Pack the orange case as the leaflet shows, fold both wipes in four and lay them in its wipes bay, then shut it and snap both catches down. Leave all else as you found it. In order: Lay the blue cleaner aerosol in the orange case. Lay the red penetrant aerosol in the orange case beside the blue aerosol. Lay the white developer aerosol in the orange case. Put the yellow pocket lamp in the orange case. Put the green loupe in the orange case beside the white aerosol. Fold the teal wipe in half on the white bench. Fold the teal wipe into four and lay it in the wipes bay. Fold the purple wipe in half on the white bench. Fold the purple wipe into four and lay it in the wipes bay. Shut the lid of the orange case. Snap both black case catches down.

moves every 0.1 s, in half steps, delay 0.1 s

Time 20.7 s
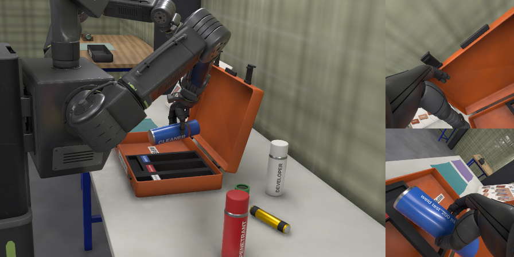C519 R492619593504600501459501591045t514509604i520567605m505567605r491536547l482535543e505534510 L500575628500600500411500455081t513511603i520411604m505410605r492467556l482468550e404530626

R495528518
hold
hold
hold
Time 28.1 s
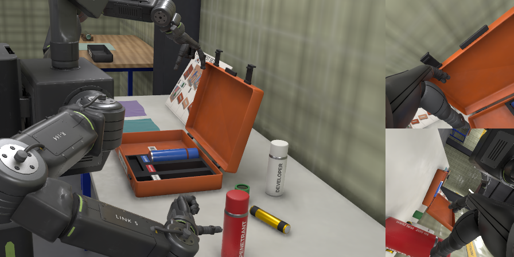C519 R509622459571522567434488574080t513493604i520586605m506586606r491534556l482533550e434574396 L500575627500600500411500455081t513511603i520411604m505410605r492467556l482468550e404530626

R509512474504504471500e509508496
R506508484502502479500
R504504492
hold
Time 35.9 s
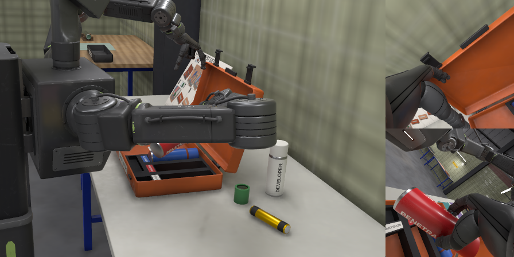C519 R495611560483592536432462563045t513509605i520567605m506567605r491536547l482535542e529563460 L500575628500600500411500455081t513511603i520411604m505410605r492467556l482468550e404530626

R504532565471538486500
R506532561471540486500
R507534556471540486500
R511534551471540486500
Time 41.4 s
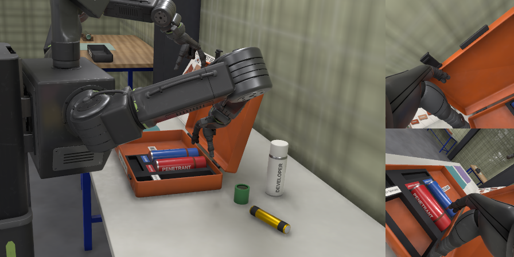C519 R514621562501599514447489584080t513493604i520586605m505586605r491534554l482533548e526549471 L500575627500600500411500455081t513511603i520411604m505410605r492467556l482468550e404530626

R571492423534474479500l500500501
R568494430536476478500l500500501
R565498435536480478500
R558500440537482476500l501500501
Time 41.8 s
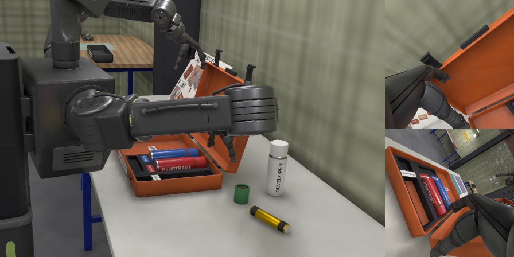C519 R528619549510592537431480570080t513493604i520586606m505586605r491534555l482533549e527564447 L500575627500600500411500455081t513511603i520411604m505410605r492467556l482468550e404530626

R556502444537482476500
R552504449539484475500
R550506453538484474500
R548508457538486474500
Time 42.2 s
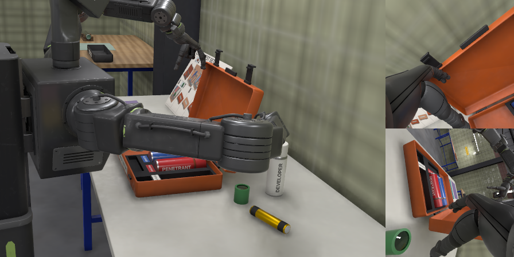C519 R537619542516582555423476558080t513493604i520586606m505586605r491534555l482533550e524573438 L500575627500600500411500455081t513511603i520411604m505410605r492467556l482468550e404530626

R546508461537486472500
R544510465537486472500
R543510467538488471500
R541512469538488471500
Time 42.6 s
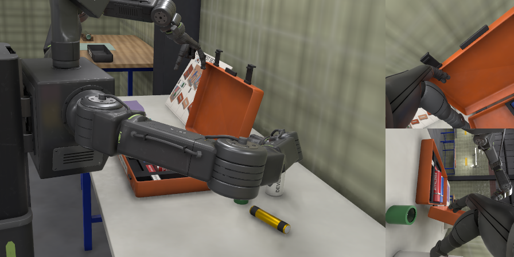C519 R545620536522564573414477546080t513493604i520586606m505586605r491534555l482533550e520581432 L500575627500600500411500455081t513511603i520411604m505410605r492467556l482468550e404530626

R539512472538490471500
R537512476537490469500
R535514480537490469500
R533514484537490469500
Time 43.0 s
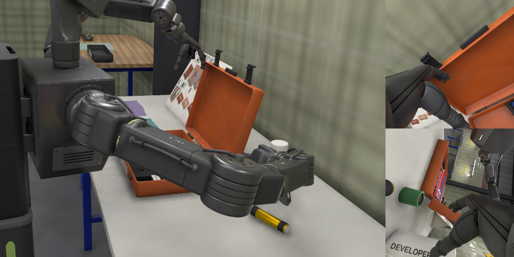C519 R553621531526540588407484534080t513493604i520586606m505586605r491534555l482533550e518589430 L500575627500600500411500455081t513511603i520411604m505410605r492467556l482468550e404530626

R531514488535492470500
R528514490531492471500
R522512497526494474500
R518510502522494480500
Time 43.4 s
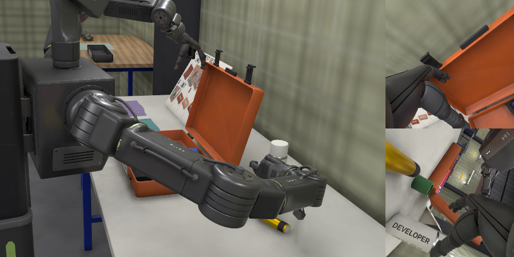C519 R558623529525519595404492527080t513493604i520586606m505586605r491534555l482533550e519594433 L500575627500600500411500455081t513511603i520411604m505410605r492467556l482468550e404530626

R512506506519496485500
R507504507512498489500
hold
hold
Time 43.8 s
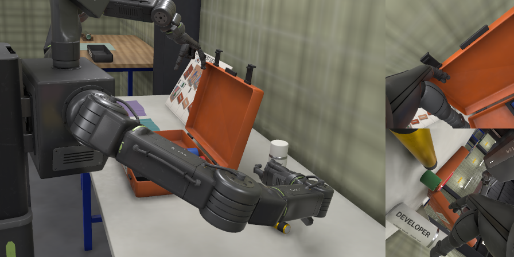C519 R561624530524505597403500524080t513493604i520586606m505586605r491534555l482533550e520598437 L500575627500600500411500455081t513511603i520411604m505410605r492467556l482468550e404530626

hold
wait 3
R497498502
hold
hold
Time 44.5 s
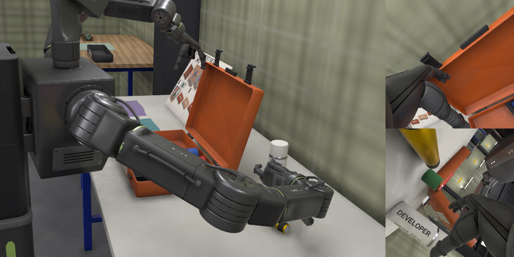C519 R561624530524505597403500524080t513493604i520586606m505586605r491534555l482533550e520598437 L500575627500600500411500455081t513511603i520411604m505410605r492467556l482468550e404530626

hold
R501506516t500503500i500499500m500498500
R505512535t500505500i500497500m500495500
R510518556
R513518567i500497500
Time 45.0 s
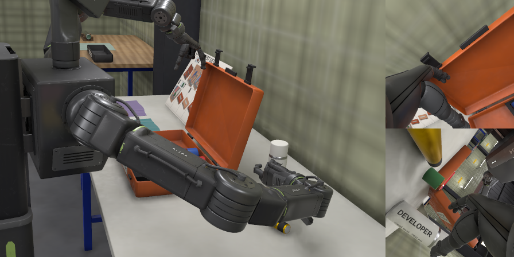C519 R561625533524505597403500524075t513496605i520584606m505584605r491534555l482533550e520599439 L500575627500600500411500455081t513511603i520411604m505410605r492467556l482468550e404530626

R513514567t500507501i500498500m500497500
R511508561t499500500m500499500e521502561
R510504552e516500555
R510500542m500501500e513500547
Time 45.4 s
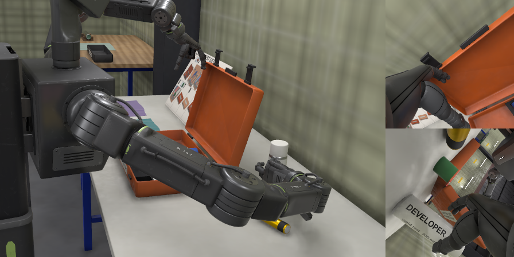C519 R564628544524505597403500524066t513501605i520581606m505580605r491534555l482533550e523602449 L500575627500600500411500455081t513511603i520411604m505410605r492467556l482468550e404530626

R504500527t500498500
hold
R500498503
hold
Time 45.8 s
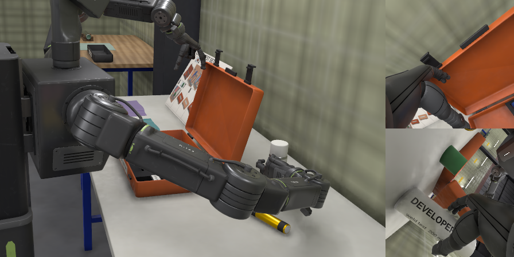C519 R565628550524505597403500524070t512498605i520581606m505581605r491534555l482533550e525601455 L500575627500600500411500455081t513511603i520411604m505410605r492467556l482468550e404530626

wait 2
R498500501t500504500i500497500m500495500
R499500506
Ri500497500
Rt500503500i500497500m500495500
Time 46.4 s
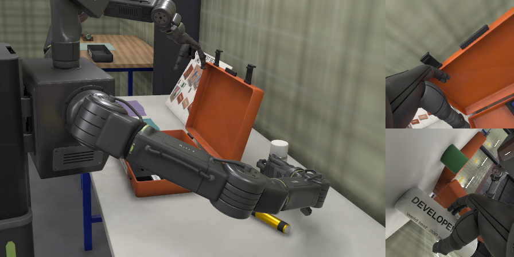C519 R565628550524505597403500524064t512501605i520578606m505577605r491534555l482533550e525602455 L500575627500600500411500455081t513511603i520411604m505410605r492467556l482468550e404530626

Rt500503500i500497500m500495500
Rt500503500i500497500m500495500
Rt500503500i500497500m500495500
R499498498t500503500i500497500m500495500
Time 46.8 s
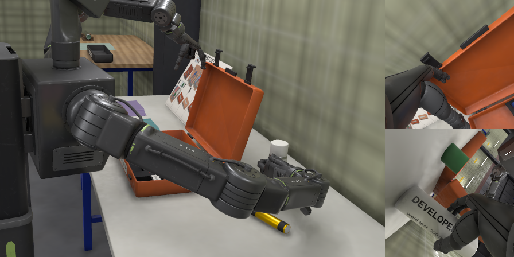C519 R565628551524505597403500524056t512504605i519575606m505572605r491534555l482533550e525602456 L500575627500600500411500455081t513511603i520411604m505410605r492467556l482468550e404530626

Rt500503500i500497500m500499500
Rt500503500i500497500m500501500
Rt500503500i500497500
Rt500504500i500496500
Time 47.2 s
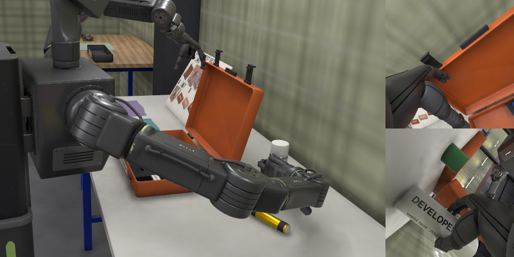C519 R565628551524505597403500524051t512507605i519571606m505571606r491534555l482533550e525602456 L500575627500600500411500455081t513511603i520411604m505410605r492467556l482468550e404530626

hold
Rt500504500i500501500
Rt501509499i500496500m500495499r500500499l500500499
Rt501521497i500490499m500489498r500500497l500500498
Rt502529493i499484498m500484496
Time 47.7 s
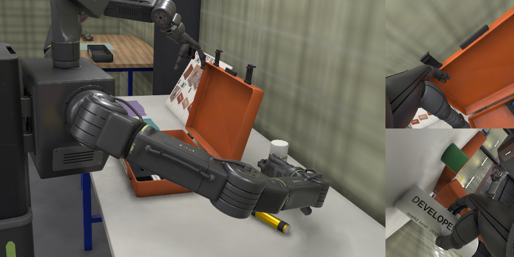C519 R565628551524505597403500524047t513511605i520571606m505571605r491534555l482533550e525602456 L500575627500600500411500455081t513511603i520411604m505410605r492467556l482468550e404530626

Rl501500498
Rt502530492i499483497m499483496r500500498l501500498
R499494498r500500498
R496476498498500501500r500500498l500500498
R496456498497500502500r500500498l500500498
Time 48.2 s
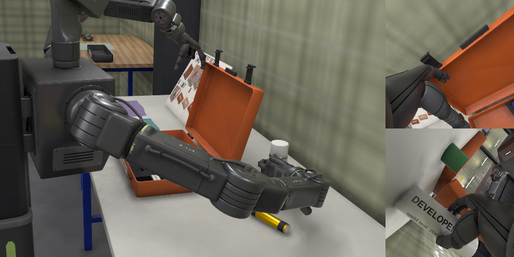C519 R565628550524505597403500524045t513511605i520569605m505569605r492534551l483533547e525602456 L500575627500600500411500455081t513511603i520411604m505410605r492467556l482468550e404530626

R494446495490506510500
R492448489482510520500r500500498l500501498
R486446476475512527500
R478442462472510534500
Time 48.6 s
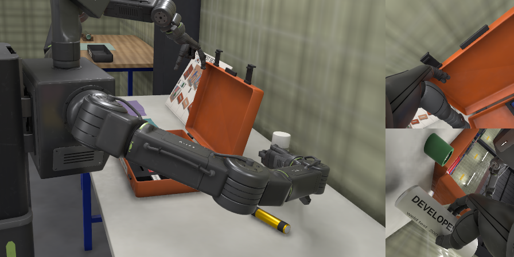C519 R565620550527514595404495528045t513511605i520569605m505569605r492534549l482533544e526597451 L500575627500600500411500455081t513511603i520411604m505410605r492467556l482468550e403530626

R468436447472506537500r500501499l500501499
R458432437470502538500
R445434431469498536500
R434438434469496536500
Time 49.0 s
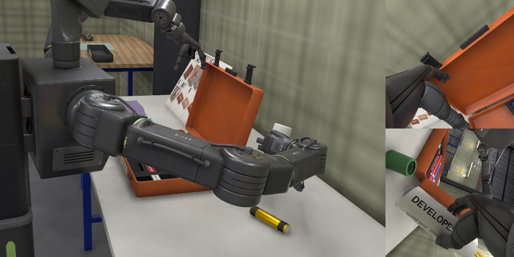C519 R560611541526535590408481534045t513511605i520569605m505569605r492535548l482535543e524587440 L500575627500600500411500455081t513511603i520411604m505410605r492467556l482468550e403530626

R425448442466498536500r500501499
R420458456464500532500
R417470473462504529500
R417482490462508526500
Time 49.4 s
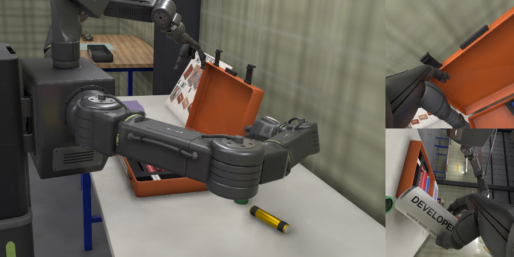C519 R547603531517557581413470539045t513511605i520568605m505569605r492536547l482535543e519578430 L500575627500600500411500455081t513511603i520411604m505410605r492467556l482468550e404530626

R419492506461514525500
R421500516462516522500
R425508528462520522500e506462513
R428514536463522521500e514458527
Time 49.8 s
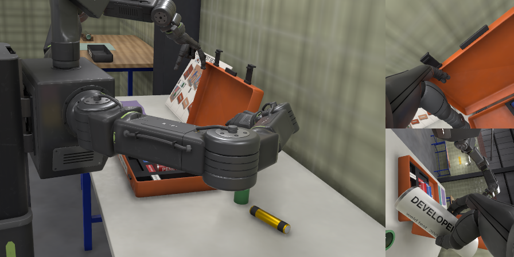C519 R534603532513575564421469553045t513511605i520568605m505568605r492536547l482535543e517573426 L500575627500600500411500455081t513511603i520411604m505410605r492467556l482468550e404530626

R432518543462524519500e519450538
R434522546464526518500e523444554
R438526551464528518500
R441530556465528517500
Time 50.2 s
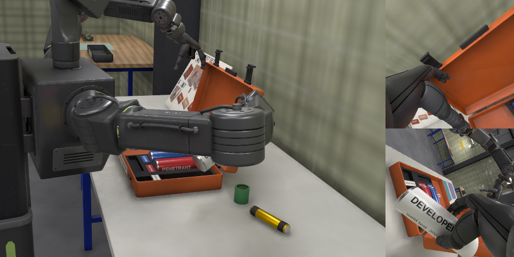C519 R523607538512589544433474570045t513511605i520568605m505568605r492536547l482535543e520565431 L500575627500600500411500455081t513511603i520411604m505410605r492467556l482468550e404530626

R444532559465530517500
R446534562467530516500
R449538563469530515500
R452540563469530515500
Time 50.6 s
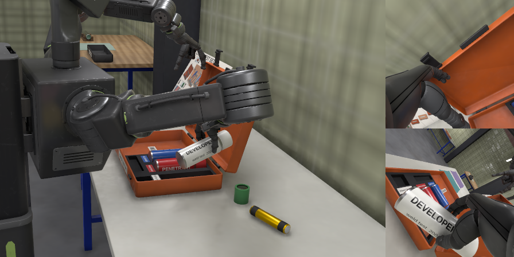C519 R514614548509597523448484584045t513511605i520568605m505569605r492536547l482535543e523552447 L500575627500600500411500455081t513511603i520411604m505410605r492467556l482468550e404530626

R458542559472530512500
R463540552475528510500
R472540544481522508500
R480536534485516506500
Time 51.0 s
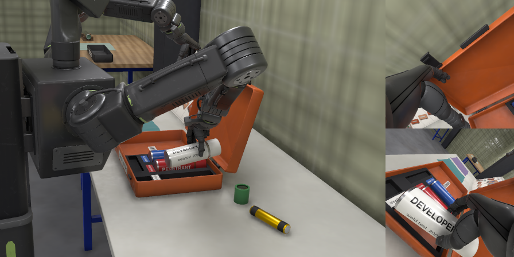C519 R507621557504600506464496593045t513511605i520568605m505569605r492536547l482535543e521538470 L500575628500600500411500455081t513511603i520411604m505410605r492467556l482468550e404530626

R487524519
R493512507
R496502501500502500500
hold
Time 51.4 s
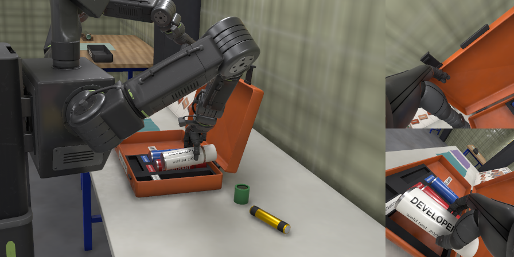C519 R505626561502600500469500595045t513511605i520568605m505569605r492536547l482535543e519535481 L500575628500600500411500455081t513511603i520411604m505410605r492467556l482468550e404530626

hold
hold
R500512497500500497500
R502528499502502496500
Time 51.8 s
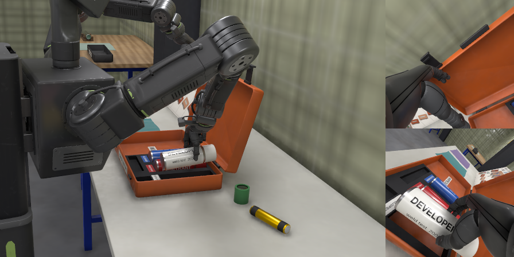C519 R505626561503600501469500595045t513511605i520568605m505569605r492536547l482535543e518534482 L500575628500600500411500455081t513511603i520411604m505410605r492467556l482468550e404530626

R502536499503502493500
R503536500503502493500
R502532499
R498528497
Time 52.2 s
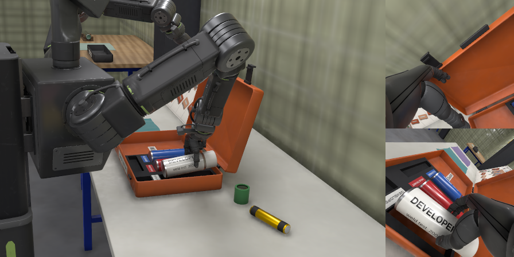C519 R505632561506600502470500595045t513511605i520568605m505569605r492536547l482535543e516534487 L500575628500600500411500455081t513511603i520411604m505410605r492467556l482468550e404530626

R491518494
R487510492
R485504493
R487502495
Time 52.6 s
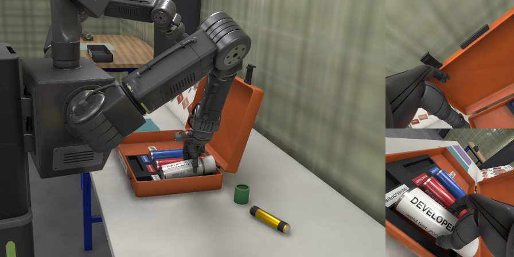C519 R504635561506600502470500595045t513511605i520568605m505569605r492536547l482535543e514533492 L500575628500600500411500455081t513511603i520411604m505410605r492467556l482468550e404530626

R493508497497500507500
R499516498496500512500
R503524498494500516500e547564472
R503526498494500516500
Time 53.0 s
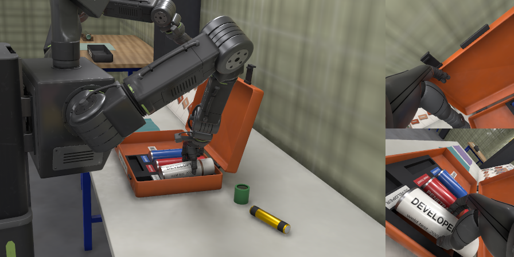C519 R504638561501600500470500596045t511511605i520568605m504569605r492536547l482535543e518538490 L500575628500600500411500455081t513511603i520411604m505410605r492467556l482468550e404530626

R500520497496500512500
hold
R498502497
Rt504531492i498484498m501485497
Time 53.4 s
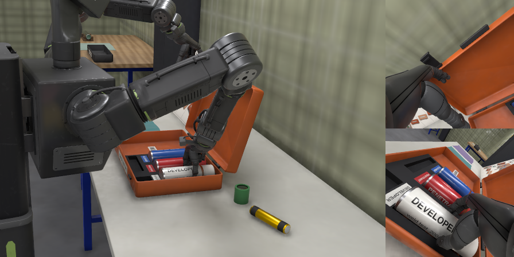C519 R504641561496600498471500596045t511511605i520568605m505569605r492536547l482535543e522543488 L500575628500600500411500455081t513511603i520411604m505410605r492467556l482468550e403530626

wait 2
Rt502516497i499492499m500492498
Rt499500500i501500500m499500500
R496496498t500499500i501501500m499501500
R498492497t500499500i501502500m500502500
R498478497t500499500i500502500m500502500
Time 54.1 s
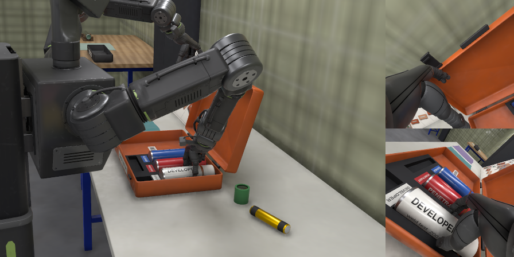C519 R504640561496600498470500596048t511509605i520569605m505569605r492536547l482535543e522544488 L500575628500600500411500455081t513511603i520411604m505410605r492467556l482468550e403530626

R500462497t500498500i500503500m500503500
R501442494504506499500t501491500i500508500m500508500r500500501l500500501
R503430490509512499500t501492500i500507500m500507500r500498505l500498505
R508434480516522499500t501495500i500504500m500504500
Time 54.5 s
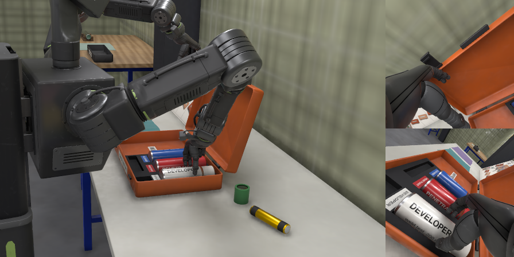C519 R504635561496600499471500596054t511506605i520573605m505573605r492536547l482535543e521540486 L500575628500600500411500455081t513511603i520411604m505410605r492467556l482468550e404530626

R514446468522530499500t501499500r500499503l500499502
R523460460526538502500r500500502l500500501e486468439
R528466453527540503500r500500502l501500501e501494418
R537474448524542503500l501500503e514518398
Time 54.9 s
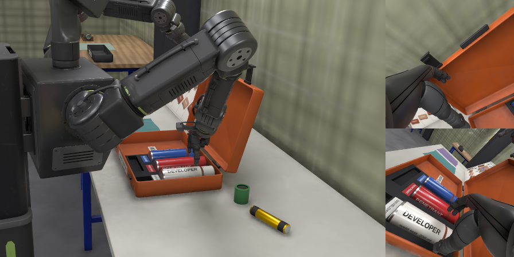C519 R506625557497599511486489598063t512501605i520577605m505577605r492534552l482533547e517531478 L500575628500600500411500455081t513511603i520411604m505410605r492467556l482468550e404530626

R544478440521544505500r500500502e516536384
R550482436516546506500r500500502e513548376
R554484431515546507500e505554374
R559488427511546509500e496558376
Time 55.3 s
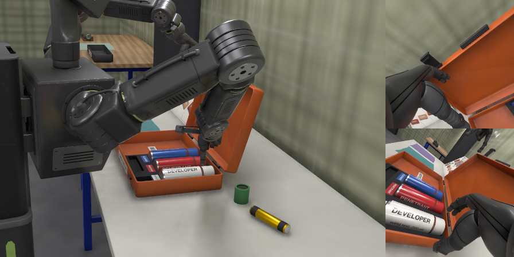C519 R515621547499597526515475595063t512501605i520577605m505577605r492534555l482533550e519538454 L500575627500600500411500455081t513511603i520411604m505410605r492467556l482468550e404530626

R566492424507546510500e486560383
R573498420501546512500e479558393
R579502418494546512500e475552408
R584506414486546512500e473544423
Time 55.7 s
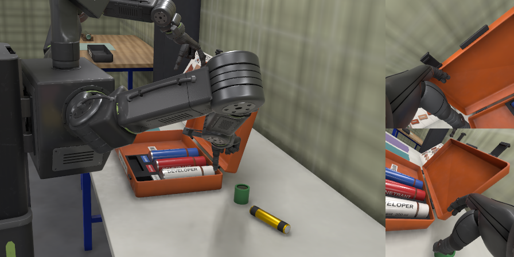C519 R525619536501595530539472588063t512501605i520577605m505577605r492534555l482533550e517546438 L500575627500600500411500455081t513511603i520411604m505410605r492467556l482468550e404530626

R590510415481544511500e476534441
R589514418477542509500e483530458
R587518422474538508500e492530474
R578520430472532505500e500528486
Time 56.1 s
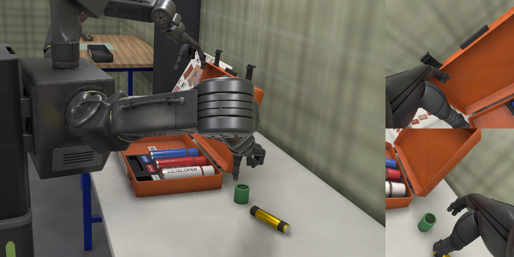C519 R539621522501598521562483577063t512501605i520577605m505577605r492534555l482533550e513553427 L500575627500600500411500455081t513511603i520411604m505410605r492467556l482468550e404530626

R568522440471526503500e508528497
R556524454474522501500e513524508
R542524466478516501500e514522510
R525516480487510499500
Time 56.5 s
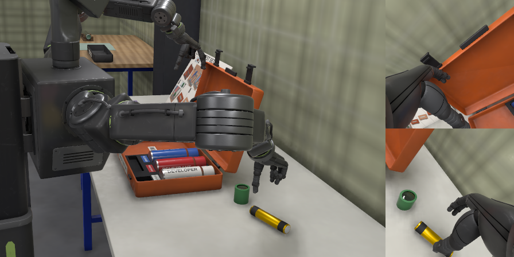C519 R552625511500600505574497567063t512501605i520577605m505577605r492534555l482533550e513558424 L500575627500600500411500455081t513511603i520411604m505410605r492467556l482468550e404530626

hold
hold
hold
hold
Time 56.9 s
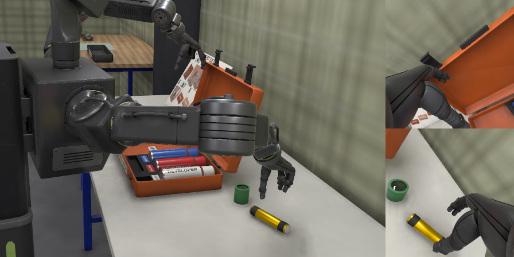C519 R555628508500600500577500564063t512501605i520577605m505577605r492534555l482533550e514560425 L500575627500600500411500455081t513511603i520411604m505410605r492467556l482468550e404530626

R498526501500502500500t500505500i500495500m500495500e508520504
R498552501t500510500i500490500m500490500e512544504
R498576501500504500500t500504500i500499500m500498500e516558506
R498580501t501514499i500494500m500494499r500500498l500500499e515558507
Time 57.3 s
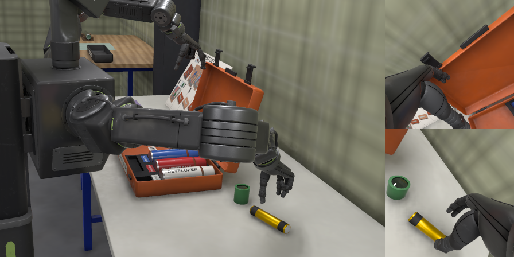C519 R555633509500600500577500563051t512507605i520571606m505571605r492534555l482533550e515562426 L500575627500600500411500455081t513511603i520411604m505410605r492467556l482468550e404530626

R497572500t500501500i500497500m500497500r499500500l500499500e514546512
R497560500t500503500i500496500r500500501l500500501e511534512
R497536500t500502500r500500501l500500501
Rt501514498i500495499m500494499r500500499l500501499
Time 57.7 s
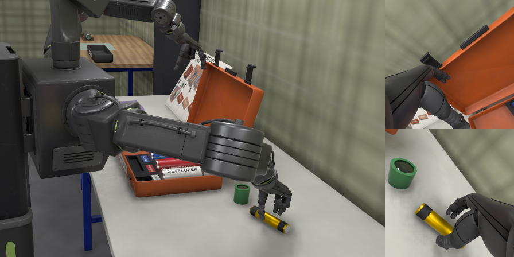C519 R555645509500600500578500562043t513512605i520568606m505568605r492534556l482533550e518571427 L500575627500600500411500455081t513511603i520411604m505410605r492467556l482468550e404530626

Rt500503500i500498500m500498500r500500499l500500499
Rt500496500i500499500m501500500r500500501
Ri500502500r500500501l500500501
hold
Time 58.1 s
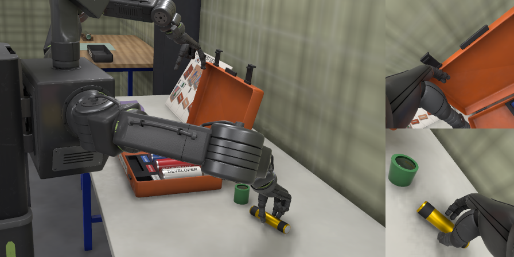C519 R555646509500600500578500562038t513515604i520566605m505565605r492534555l482533549e518572427 L500575627500600500411500455081t513511603i520411604m505410605r492467556l482468550e404530626

R499500498t500505500i500495500m500495500
R499502498t500506500i500495500
Ri500495500
Rt500504500i500495500m500495500
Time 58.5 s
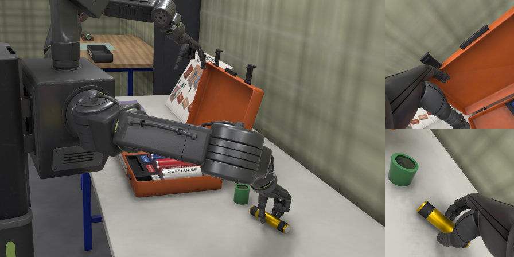C519 R555646509500600500578500562031t513517605i520562605m505561605r492534556l482533550e518572427 L500575627500600500411500455081t513511603i520411604m505410605r492467556l482468550e404530626

Rt500504500i500495500m500495500
Ri500495500m500495500
Rt500504500i500495500m500495500
Rt500504500i500495500m500495500
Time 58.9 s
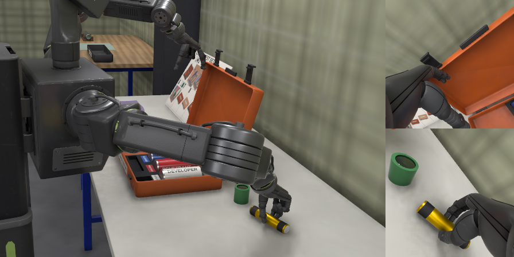C519 R555646509500600500578500562023t513521605i520557605m505556605r492534556l482533550e518572427 L500575627500600500411500455081t513511603i520411604m505410605r492467556l482468550e404530626

Rt500501500i500499500m500499500
Rt500508498i499497499m500497498r500500499l501500499
Rt501515496i499494498m499494497r500500497l501500498
Rt501519494i499492497m499492496
Rl501500498
Rt502518495i499491498m500491497r500500498l500500498
R498486501i499490498r500500498
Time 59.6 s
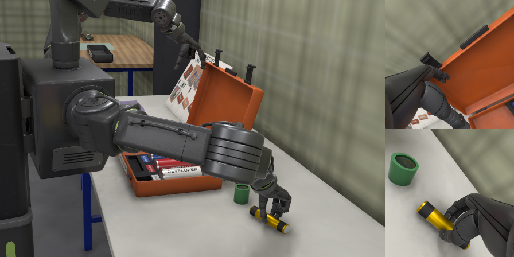C519 R555646509500600500578500562020t513523604i520556605m505555605r492533553l483533548e518572427 L500575627500600500411500455081t513511603i520411604m505410605r492467556l482468550e404530626

R498462501r500500498l500500498e494496492
R490442507502506503500r500500498l500500498e492494489
R475430520504512509500
R462428529506518513500t501518494r500500498l500501498
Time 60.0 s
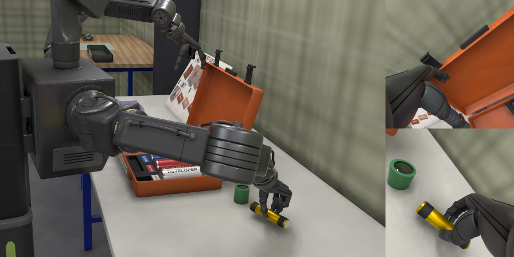C519 R555642509500600500579500562020t513522605i520555606m506555605r492533551l482533546e517571426 L500575627500600500411500455081t513511603i520411604m505410605r492467556l482468550e404530626

R452430533505522511500
R455436527504522509500
R461446518502520506500r500501499l500501499
R474460508501516504500
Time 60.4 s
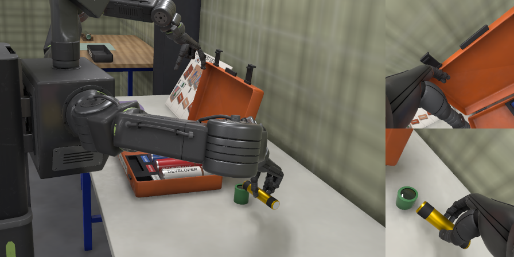C519 R547629515493600504586504551020t513522604i520555606m506555605r492533549l482534544e518567427 L500575627500600500411500455081t513511603i520411604m505410605r492467556l482468550e404530626

R485476503
hold
R497496500t502518495r500501499l500500499
hold
